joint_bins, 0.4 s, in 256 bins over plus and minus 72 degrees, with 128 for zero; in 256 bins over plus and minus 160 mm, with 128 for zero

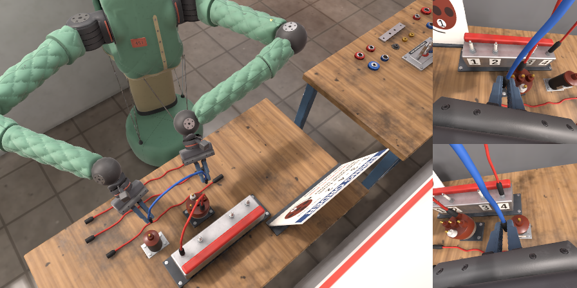R joints 101 53 -101 102 -108 44 33, 928 -244 175, 66 32 -68, 44 -90 0, 11. L joints 105 27 -104 106 -127 74 89, 868 -16 177, 73 1 -68, 2 -100 0, 11. Torso joints 534. Base. Camera 1352 -178 1242, -48 20 -85, 39 92 0

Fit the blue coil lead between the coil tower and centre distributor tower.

126 125 128 126 106 136 157 0 126 113 127 111 126 141 142 0 128 128 128 128
